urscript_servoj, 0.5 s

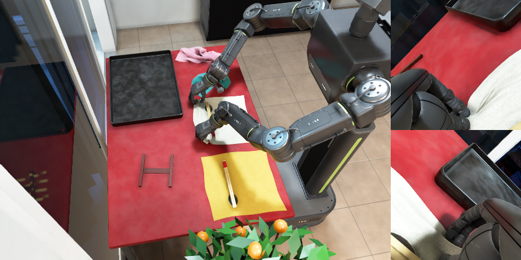R joints 46 52 -80 95 22 -47 69, 521 -247 13, 0 0 -100, 100 -1 0, 19, tips 13 22 105, 20 54 106, 5 53 105, -8 34 56, -17 33 50. L joints 59 9 -98 75 23 -65 88, 535 -38 14, 0 0 -100, -100 0 0, 0, tips 13 -30 106, 21 -40 105, 6 -42 106, -8 -36 47, -18 -35 43. Torso joints 760. Base. Camera 705 749 1161, -10 -58 -81, -99 16 1
servoj([0.7952, 0.9063, -1.4022, 1.6625, 0.3844, -0.8215, 1.1967]) # right
rq_move(195) # right
set_thumb([0.013, 0.022, 0.105]) # right
set_index([0.020, 0.054, 0.106]) # right
set_middle([0.005, 0.053, 0.105]) # right
set_ring([-0.008, 0.034, 0.056]) # right
set_little([-0.017, 0.033, 0.050]) # right
servoj([1.0293, 0.1494, -1.7102, 1.3016, 0.3964, -1.1298, 1.5405]) # left
rq_move(255) # left
set_thumb([0.013, -0.030, 0.106]) # left
set_index([0.021, -0.040, 0.105]) # left
set_middle([0.006, -0.042, 0.106]) # left
set_ring([-0.008, -0.036, 0.047]) # left
set_little([-0.018, -0.035, 0.043]) # left
set_torso([0.760])
set_base([0.000, 0.000, 0.0000])

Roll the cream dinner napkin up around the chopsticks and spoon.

servoj([0.7952, 0.9038, -1.4037, 1.6573, 0.3865, -0.8198, 1.1944]) # right
rq_move(255) # right
set_thumb([0.013, 0.033, 0.104]) # right
set_index([0.020, 0.041, 0.105]) # right
set_middle([0.005, 0.043, 0.105]) # right
servoj([1.0269, 0.1473, -1.7116, 1.2945, 0.3942, -1.1250, 1.5408]) # left
set_thumb([0.014, -0.045, 0.100]) # left
set_index([0.018, -0.035, 0.103]) # left
set_middle([0.005, -0.035, 0.103]) # left
set_little([-0.017, -0.034, 0.044]) # left
set_base([0.000, 0.000, -0.0001])
